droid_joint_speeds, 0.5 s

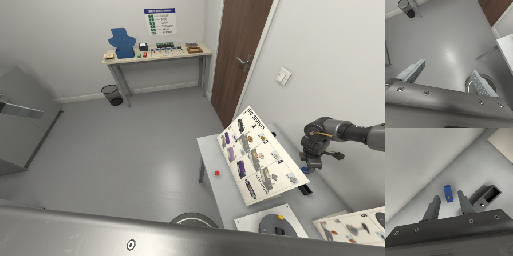R joints 85 50 -128 78 -68 -15 45, 465 -593 72, -10 -46 -89, -98 21 0, 42. L joints 33 131 -4 140 -58 21 -53, 334 470 522, 53 7 -84, -22 -95 -22, 110. Torso joints 837. Base. Head 5 50. Camera 127 7 729, 64 6 -77, 9 -100 0

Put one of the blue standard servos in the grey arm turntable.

[-0.07, -0.01, 0.06, -0.08, 0.01, -0.01, -0.06, 0.61, 0.00, 0.00, 0.01, 0.00, 0.00, 0.01, 0.00, 0.00, -0.002, 0.000, 0.000, 0.000, 0.00, 0.00]
